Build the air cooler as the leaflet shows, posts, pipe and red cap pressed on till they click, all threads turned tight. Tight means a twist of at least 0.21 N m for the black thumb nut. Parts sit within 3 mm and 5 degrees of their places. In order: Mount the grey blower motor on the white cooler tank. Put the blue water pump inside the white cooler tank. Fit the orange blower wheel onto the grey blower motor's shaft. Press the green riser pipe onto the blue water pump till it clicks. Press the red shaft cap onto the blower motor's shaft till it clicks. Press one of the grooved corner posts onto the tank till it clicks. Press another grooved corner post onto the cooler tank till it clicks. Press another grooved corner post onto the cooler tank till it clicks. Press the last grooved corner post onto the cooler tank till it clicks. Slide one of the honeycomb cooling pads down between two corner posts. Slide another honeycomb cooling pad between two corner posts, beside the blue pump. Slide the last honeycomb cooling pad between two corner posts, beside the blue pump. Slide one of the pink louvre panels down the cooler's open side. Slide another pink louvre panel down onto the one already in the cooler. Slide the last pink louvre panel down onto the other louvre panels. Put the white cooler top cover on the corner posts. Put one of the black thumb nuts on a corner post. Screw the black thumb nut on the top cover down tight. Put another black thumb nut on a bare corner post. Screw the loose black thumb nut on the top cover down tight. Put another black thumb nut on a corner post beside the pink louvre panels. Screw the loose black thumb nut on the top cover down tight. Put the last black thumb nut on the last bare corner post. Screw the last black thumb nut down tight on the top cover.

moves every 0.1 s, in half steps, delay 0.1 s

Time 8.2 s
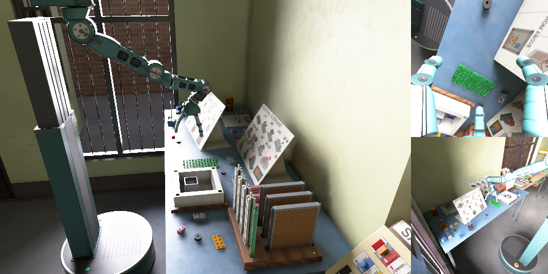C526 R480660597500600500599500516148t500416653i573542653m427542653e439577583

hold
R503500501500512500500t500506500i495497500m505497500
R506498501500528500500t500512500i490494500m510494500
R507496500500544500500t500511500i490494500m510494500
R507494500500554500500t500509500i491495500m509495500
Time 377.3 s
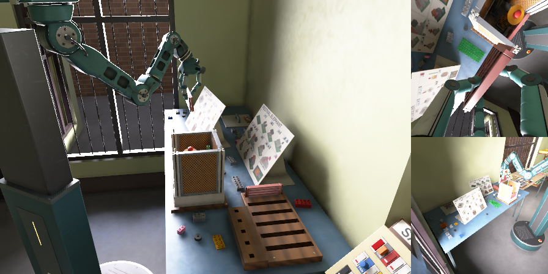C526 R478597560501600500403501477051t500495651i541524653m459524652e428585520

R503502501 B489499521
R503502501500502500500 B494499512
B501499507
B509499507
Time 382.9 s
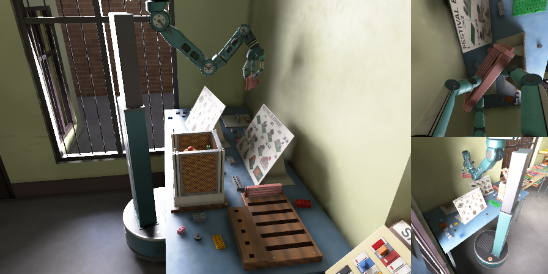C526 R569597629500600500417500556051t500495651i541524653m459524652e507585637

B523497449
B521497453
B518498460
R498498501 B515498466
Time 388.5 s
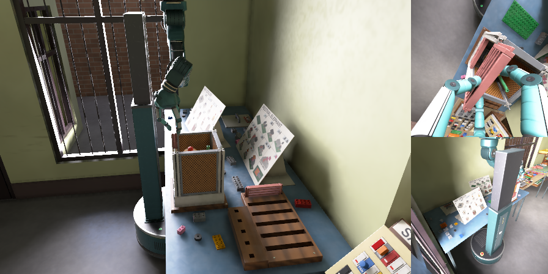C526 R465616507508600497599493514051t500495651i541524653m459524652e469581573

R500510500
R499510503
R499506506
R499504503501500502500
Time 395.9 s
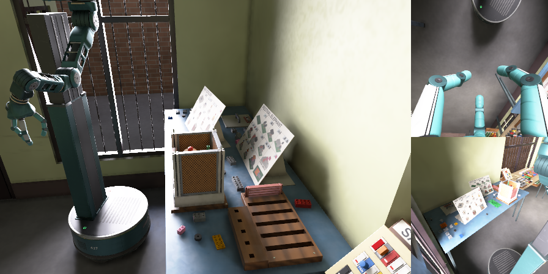C526 R322625503507600499599492489063t500473653i540523653m460523652e342581566

B503500492
B507500483
B512500471
B516500460
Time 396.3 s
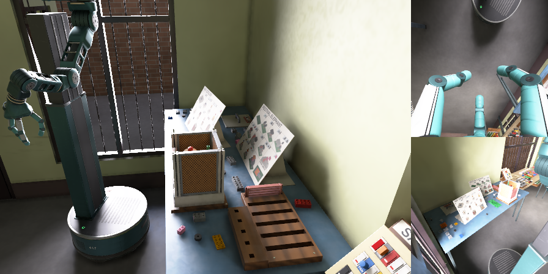C526 R320625503507600499599493486063t500473653i540523653m460523652e341581565

R497500499 B520499451
B523499442
R500500500 B526499435
B528498429
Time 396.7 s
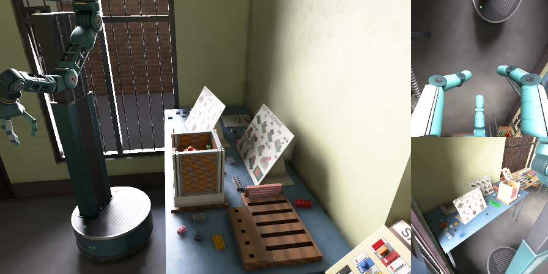C526 R309625504507600498596493472063t500473653i540523653m460523652e339581562

B531498423
B533498419
B534497417
R500500500 B534497414
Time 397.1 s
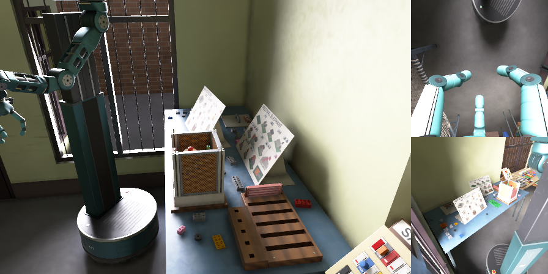C526 R294625509506600496587493451063t500473653i540523653m460523652e336581558

B534497416
B534497418
B533497421
B531497425
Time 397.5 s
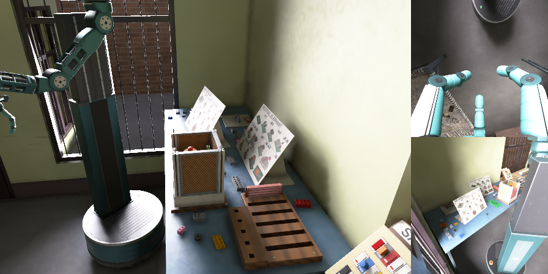C526 R279625518505600495573493432063t500473653i540523653m460523652e331581556

B528498432
B525498439
B522498446
R500500500 B519499454
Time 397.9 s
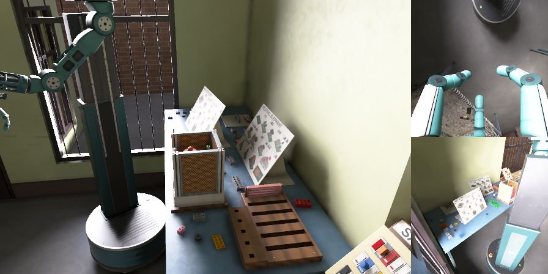C526 R268625527504600494558493419063t500473653i540523653m460523652e328581554

B515499465
B511499474
B506499483
R500500500 B503499494
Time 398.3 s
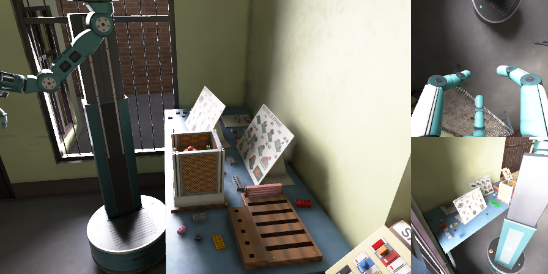C526 R264625532503600494550493414063t500473653i540523653m460523652e326581553

B503499504
B507499514
R502498499 B512500524
B517500534
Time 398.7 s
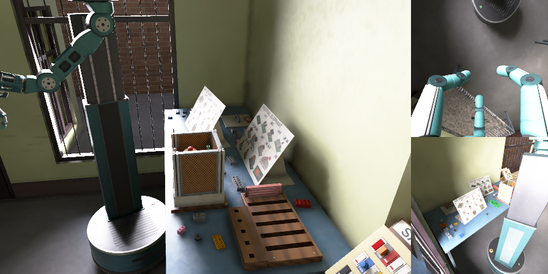C526 R266625529504600493551492414063t500473653i540523653m460523652e329581550

R506500491 B522500542
B526501550
B530501560
B533502567
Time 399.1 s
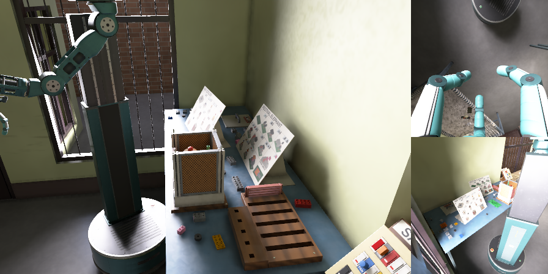C526 R281625508504600494561493421063t500473653i540523653m460523652e342581536

B537502573
B540503579
B542503583
R506498498500498500500 B544504586
